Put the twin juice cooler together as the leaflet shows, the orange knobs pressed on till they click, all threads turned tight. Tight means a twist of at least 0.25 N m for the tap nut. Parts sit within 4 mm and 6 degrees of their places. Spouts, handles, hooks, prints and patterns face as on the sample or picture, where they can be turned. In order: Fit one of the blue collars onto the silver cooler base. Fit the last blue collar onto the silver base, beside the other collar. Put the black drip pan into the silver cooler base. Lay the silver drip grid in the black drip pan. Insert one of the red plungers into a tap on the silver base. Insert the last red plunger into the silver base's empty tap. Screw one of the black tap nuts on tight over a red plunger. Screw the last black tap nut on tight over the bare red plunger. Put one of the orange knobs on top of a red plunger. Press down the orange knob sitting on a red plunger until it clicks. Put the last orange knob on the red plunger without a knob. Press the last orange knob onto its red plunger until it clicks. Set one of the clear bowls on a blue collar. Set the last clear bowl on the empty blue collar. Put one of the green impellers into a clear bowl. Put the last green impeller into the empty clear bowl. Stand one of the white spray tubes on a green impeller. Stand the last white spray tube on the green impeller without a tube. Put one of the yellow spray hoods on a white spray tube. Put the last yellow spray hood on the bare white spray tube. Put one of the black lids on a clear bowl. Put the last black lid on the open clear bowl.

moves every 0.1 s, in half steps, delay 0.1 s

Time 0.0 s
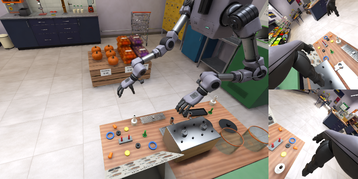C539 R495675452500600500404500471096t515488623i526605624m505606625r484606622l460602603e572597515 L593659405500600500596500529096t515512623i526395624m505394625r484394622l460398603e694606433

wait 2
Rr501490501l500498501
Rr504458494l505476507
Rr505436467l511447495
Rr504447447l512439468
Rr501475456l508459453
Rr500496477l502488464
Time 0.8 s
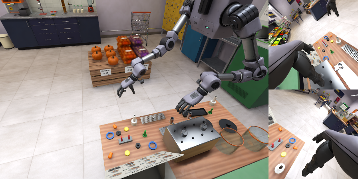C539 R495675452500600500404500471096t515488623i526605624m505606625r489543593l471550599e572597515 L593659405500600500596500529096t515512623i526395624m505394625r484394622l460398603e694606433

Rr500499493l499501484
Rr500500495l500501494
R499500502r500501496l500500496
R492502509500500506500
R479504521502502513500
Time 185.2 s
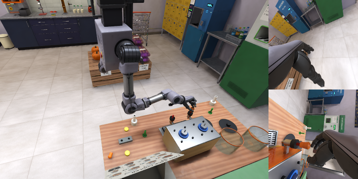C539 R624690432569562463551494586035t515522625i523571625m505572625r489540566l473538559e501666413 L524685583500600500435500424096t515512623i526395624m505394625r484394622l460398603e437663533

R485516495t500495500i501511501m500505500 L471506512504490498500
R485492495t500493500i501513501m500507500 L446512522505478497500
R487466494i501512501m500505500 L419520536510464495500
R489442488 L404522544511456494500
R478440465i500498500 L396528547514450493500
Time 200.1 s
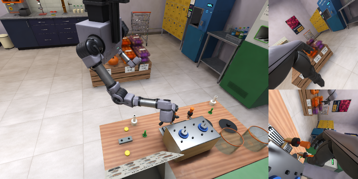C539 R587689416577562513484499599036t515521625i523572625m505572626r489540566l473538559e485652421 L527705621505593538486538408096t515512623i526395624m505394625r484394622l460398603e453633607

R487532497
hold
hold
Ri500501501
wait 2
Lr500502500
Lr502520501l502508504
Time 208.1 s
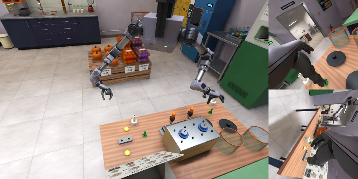C539 R449715484509564424599500512036t515521625i523572625m505572626r489540566l473538559e459649572 L690705462538592493409538517096t515512623i526395624m505394625r489460566l473462560e676633539

B481535428
B482533433
B484529441
B486525449
B488520458
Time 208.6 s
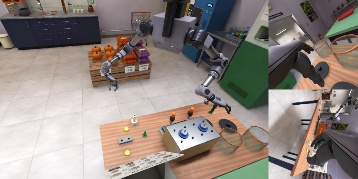C539 R458715515490564424599500488036t515521625i523572625m505572626r489540566l473538559e491649599 L687705435535592485416538538096t515512623i526395624m505394625r489460566l473462560e692633512

R497500500 B490516467
B493511476
B496506486
hold
hold
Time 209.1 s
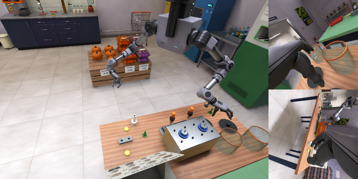C539 R464715526483564425598500478036t515521625i523572625m505572626r489540566l473538559e506649608 L684705425533592481420538546096t515512623i526395624m505394625r489460566l473462560e697633500

hold
hold
hold
L525502490500498500500t500499500i500501500m500501500
L552502476t500496501i500504501m500505500
L584504464500494500500t500492501i499508501m500508500
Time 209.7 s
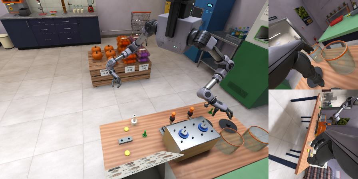C539 R463715526483564425598501479036t515521625i523572625m505572626r489540566l473538559e506649608 L685705425533593482419538546096t515512623i526395625m505394625r489460566l473462560e698631498

L605510461500492500500t500490501i499510501m500511500
L616512461500490500500t500489501i499511500m500511500
L619512460500490500500t500489500i499510500m500511500
L619510460500492500500t500489500i499510500m500511500
L619508460500494500500t500489500i499510500m500511500
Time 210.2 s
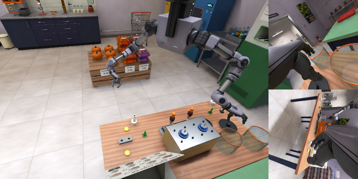C539 R463715526483564425598500479036t515521625i523572625m505572626r489540566l473538559e506649608 L712708415534593484417538540074t515498625i524410626m505409625r489460566l473462560e706614480

L609510462500496500500t500489500i499511500m500511500
L594514465500496500500t500489500i499510500m500511500
L558528479t500490500i500505500m500505500
L522536493t500498500i500505500m500505500
L500530503t500497500m500503500
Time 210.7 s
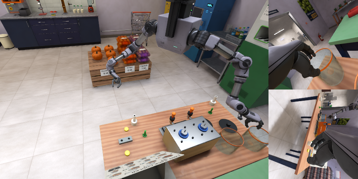C539 R463715526483564425598500479036t515521625i523572625m505572626r489540566l473538559e506649608 L738711406534593485415537536043t515482625i523424626m505425625r489460566l473462560e704615476

Lt500497499i500504499m500503499
Lt501483497i499509498m500508498r500499498l500500498
Lt500499500i500501500m500501500r500499500l500500499
Lm500499501
Lr500500501l500500501
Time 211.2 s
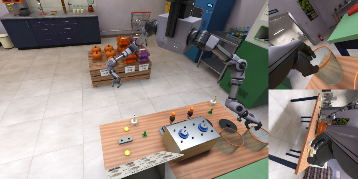C539 R463715526483564425598500478036t515521625i523572625m505572626r489540566l473538559e506649608 L738715406534593485415538537024t516471623i522432624m505431624r489460565l473462559e702620478

Li500498500
hold
L499500502
hold
hold
hold
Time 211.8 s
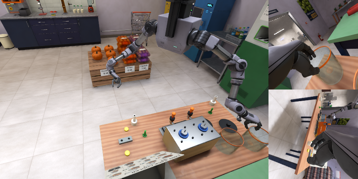C539 R463715526483564425598500479036t515521625i523572625m505572626r489540566l473538559e506649608 L738715406534593485415538537036t515479624i523428625m505428625r489459566l473462560e702620479

L500514497t500496500i500503500m500504500
L500526494t500494500i500505500m500505500
L497536497m500505500
L498538499t500495500i500505500m500505500
L498538499t500496500i500505500m500505500
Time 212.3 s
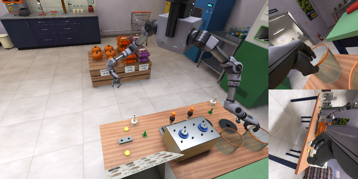C539 R463715526483564425598501478036t515521625i523572625m505572626r489540566l473538559e506649608 L738721406534593485415537537026t515473624i522432625m505433625r489459566l473462560e699627480

L498534499t500496500i500505500m500505500
L500530500t500496500i500505500m500505500
L500524500t500496500i500505500m500505500
L500516500t500496500i500505500m500505500
L500510500t500496500i500505500m500506500
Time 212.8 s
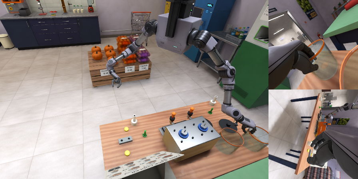C539 R463715526483564425598501478036t515521625i523572625m505572626r489540566l473538559e506649608 L738729406534593485415537537012t515467624i522440625m505440626r489459566l473462560e691637481

Lt500495500i500505500m500506500
L500504500t500495500i500505500m500506500
L500502500t500495500i499505500m500505500
L500502500t500492498i500504499m500504498
Lt503477490i499511495m500511493r500500498l500500498
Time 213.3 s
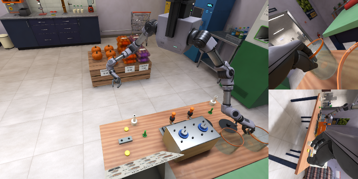C539 R463715526483564425598500478036t515521625i523572625m505572626r489540566l473538559e506649608 L738730405534593485415538537002t515463625i521446626m505447627r489459566l473462560e690639480

Lt505463479i499518490m500518488r500500497
Lt506461476i498520489m500520487l500500497
Lt506461477i498521489m500521486r500500497
Lt506463478r500500497l500500498
Lm500522486l500500498
Lr500500497l500500498
hold
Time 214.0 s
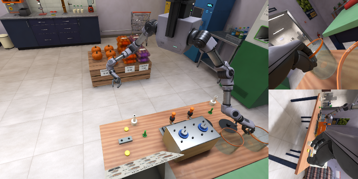C539 R463715526483564425598500479036t515521625i523572625m505572626r489540566l473538559e506649608 L738730406534593485415537537000t515460623i521446625m505447625r489459561l473462555e690639480

Lt507463478r500499497l500499498
L503498500
hold
L501498498r500499498l500499498
hold
hold
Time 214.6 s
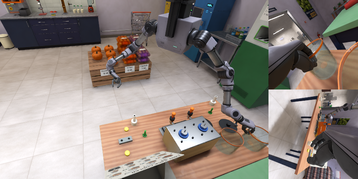C539 R463715526483564425598500479036t515521625i523572625m505572626r489540566l473538559e506649608 L738730406534593485415537537000t515460623i521446625m505447625r488458557l472461552e690639480

L499472502
L489448506501496498500
L463438524501488498500
L429444545500480500500
L404448565500476500500
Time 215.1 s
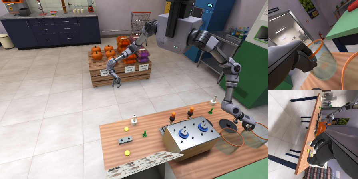C539 R464715526483564425598500479036t515521625i523572625m505572626r489540566l473538559e506649608 L733720409535593487413537532000t515460623i521446625m505447625r488458556l472461551e698629481

L396450571501472498500
L393448574501472498500
L392450573501476498500
L394448570
L392444570501498498500
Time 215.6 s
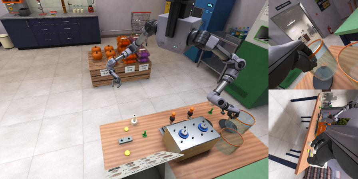C539 R463715526483564425598500478036t515521625i523572625m505572626r489540566l473538559e506649608 L705707428537593495408537513000t515460623i521446625m505447625r488458556l472461551e703621483

L395442566501510498500
L391440562501520498500
L389436552500524497500
L388434535498528499500
L390428508498530499500
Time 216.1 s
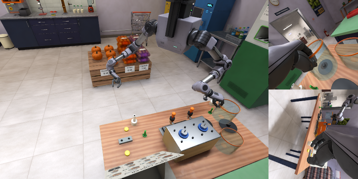C539 R463715526483564425598501478036t515521625i523572625m505572626r489540566l473538559e506649608 L677692443536593490411537526000t515460623i521446625m505447625r488458556l472461551e696633505

L390424484498534499500
L393422465498536499500
L394422458498536499500
L399426452498534499500
L402428442498534499500
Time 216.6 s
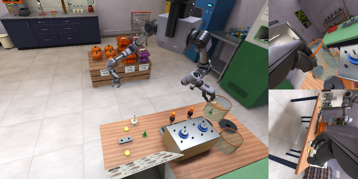C539 R463715526483564425598501478036t515521625i523572625m505572626r489540566l473538559e506649608 L649672437531593480423537552000t515460623i521446625m505447625r488458556l472461551e670653519

L407434424498536499500
L420448415498534499500
L438478422498528499500
L459510446497518500500
L480536475
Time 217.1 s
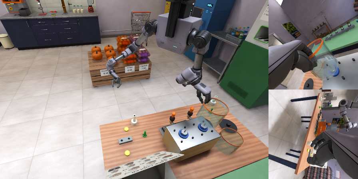C539 R463715526483564425598501478036t515521625i523572625m505572626r489540566l473538559e506649608 L628661417524593473440537571000t515460623i521446625m505447626r488458556l472461551e646665504

L494546492498504499500
L501534498
hold
hold
hold
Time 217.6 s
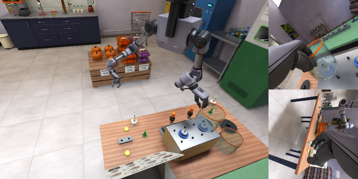C539 R463715526483564425598500478036t515521625i523572625m505572626r489540566l473538559e506649608 L626668415524593472442537572000t515460623i521446625m505447625r488458556l472461551e647664505

hold
L500500500497500497500
L498504499495500496500
L497506500495500496500
L497506500
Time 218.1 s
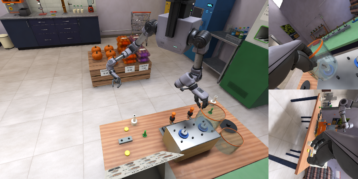C539 R463715526483564425598500478036t515521625i523572625m505572626r489540566l473538559e506649608 L626669415525592470442539572000t515460623i521446625m505447625r488458556l472461551e647664506

L500506500497500497500
L501508498
L501510498
L500510500
L500510500t508463479m500522485r500499500l500499499
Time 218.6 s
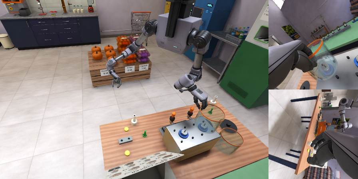C539 R463715526483564425598500479036t515521625i523572625m505572626r489540566l473538559e506649608 L626672415526592469442540571000t515460623i521446625m505447625r488458556l472461551e647664508

L500510500
L500510500
L500510500
L500510500
L500510500
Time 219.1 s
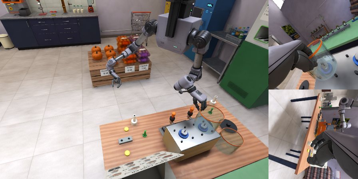C539 R463715526483564425598500479036t515521625i523572625m505572626r489540566l473538559e506649608 L626675415526592469443540571000t516460624i521446625m505448625r488457556l472460550e647664509

L500510500
L500510500
L501510498
L501510498
L500510500
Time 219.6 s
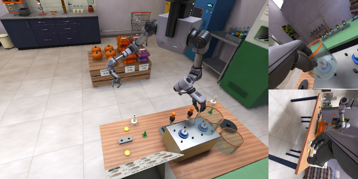C539 R463715526483564425598501478036t515521625i523572625m505572626r489540566l473538559e506649608 L626678415526592469442540571000t516460624i521446625m505448625r488457556l472460550e648664510

L500508500
L500504500
hold
hold
L502500501500500500500t504471486i499516493m500517490
Lt501490496i500506498m500506497
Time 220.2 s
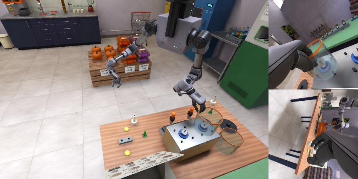C539 R463715526483564425598501479036t515521625i523572625m505572626r489540566l473538559e506649608 L626679415526592469443540571000t516460624i521446625m505448625r488457556l472460550e648664510

Lt500501500i500499500m500499500
L500500500
Li500499500
Lt501500500m500500499
Lt500502499i500498499m500498499
Lt500507500i501493499m500492499r500501503l500501502
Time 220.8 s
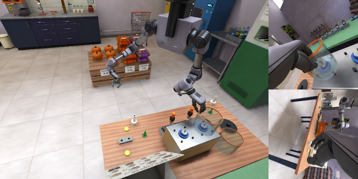C539 R463715526483564425598500479036t515521625i523572625m505572626r489540566l473538559e506649608 L626679415526592469443540571003t516462624i521444625m505445626r488457556l472460550e648664511

Lt500508500i501491499m500491499r500502506l501502505
Lt499506501i501494501m500494500r500503507l501502506
L500484500i500497501m500497501r500502506l501502506
L500458500t499504501i500496501m500496501r500501504l500501504
L500434500t500507500i501493500m500493500r500500503l500500503
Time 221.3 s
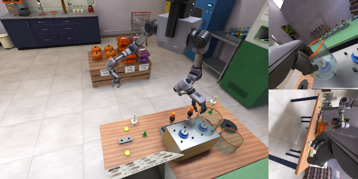C539 R463715526483564425598500479036t515521625i523572625m505572626r489540566l473538559e506649608 L626678415526592469443540571019t515470624i522436625m505437625r489460563l473462556e648664510

L503418503500498500500t500508500i501492500m500492500
L516424524500494500500l500500501
L538442557502486501500i500498500
L562484575502482501500
L581530568502480501500
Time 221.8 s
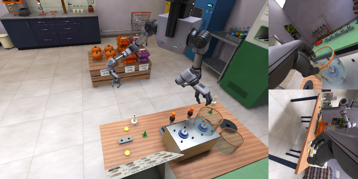C539 R463715526483564425598501479036t515521625i523572625m505572626r489540566l473538559e506649608 L630661421526592471439539569036t515478624i523427625m505428626r489460566l473462560e646664509

L596566548500482500500
L595582524500488500500
L594592505501496498500
L591594486502504501500
L590592469502512501500
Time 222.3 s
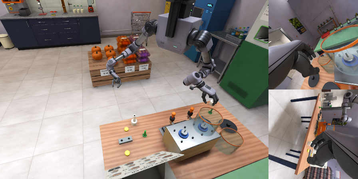C539 R463715526483564425598500479036t515521625i523572625m505572626r489540566l473538559e506649608 L653677431529592474431539561036t515479624i523428625m505428626r489460566l473462560e680647516

L591588460502518501500
L589582450502524501500
L587576443502530501500
L583572437500534503500
L575568438499534502500
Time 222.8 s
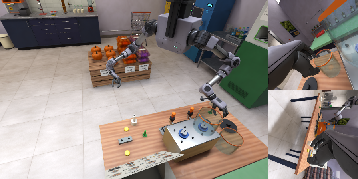C539 R463715526483564425598500479036t515521625i523572625m505572626r489540566l473538559e506649608 L676699420524593471443538573036t515479624i523428625m505428626r489460566l473462560e704621496

L556564451500526500500
L531556474500514500500
L507540492500506500500
hold
L497504500
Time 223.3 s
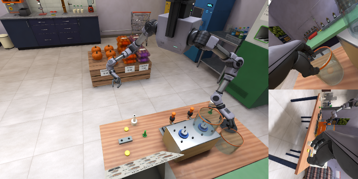C539 R463715526483564425598501478036t515521625i523572625m505572626r489540566l473538559e506649608 L688715410517593467458538583036t515479624i523428625m505428626r489460566l473462560e704621491

L500500500
hold
L499506502t500496500i500503500m500504500
L498518499500500503500t500494500i500505500m500506500
L497530497
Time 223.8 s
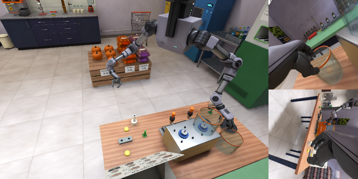C539 R463715526483564425598500478036t515521625i523572625m505572626r489540566l473538559e506649608 L688716410517593467458538583035t515478624i523428625m505428626r489460566l473462560e703623492

L497536497t500495500i500505500m500506500
L498538499t500496500i500505500m500506500
L500536500t500496500i500505500m500506500
L500532500t500496500i500505500m500506500
L499526502t500496500i500505500m500506500
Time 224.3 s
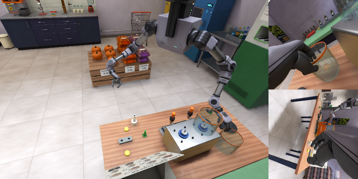C539 R463715526483564425598501478036t515521625i523572625m505572626r489540566l473538559e506649608 L688725409516593467458537583018t515470624i522436625m505438626r489460566l473462560e697632495

L500520500t500496500i500505500m500506500
L502514501t500495500i499505500m500506500
L501508498t500495500i499505500m500506500
Lt500495500i499506500m500501499
L500504500t500499500i499506500
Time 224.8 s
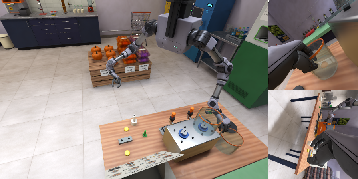C539 R463715526483564425598500478036t515521625i523572625m505572626r489540566l473538559e506649608 L688729409516593467458537583004t515464625i521443626m505446626r489460566l473462560e694636496

Lt501492497i500504498m500506497
Lt503477490i499511494m500515493r500500498l500500498
L499502502t505463480i499518490m500521489r500500497
Lt506461477i499518490m500522487l500500497
Lt506462478r500500497
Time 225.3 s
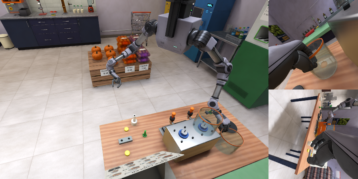C539 R463715526483564425598500478036t515521625i523572625m505572626r489540566l473538559e506649608 L688730409516593467458537583000t514461624i521448624m505447625r489460564l473462558e694636496

Li499519490m500522486r500500497l500500498
Lt507464479l500500498
Lr500500497l500500498
R500496500 L500496500
R500488500e500488500 L500488500r500499497l500499498e500488500
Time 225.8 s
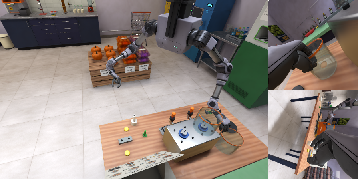C539 R463715526483564425598500479036t515521625i523572625m505572626r489540566l473538559e506649608 L688730409516593467458537583000t514460623i521448624m505447626r489460559l473462555e694636496

R500474500e501472498 L500474500e500474500
R500462500e500460500 L500460500e500460500
R500452500e499454504 L501448498r500499499l500499498e506450500
R500448500e498452506 L501442498e508446499
R500452500e499454504 L498446499e506450500
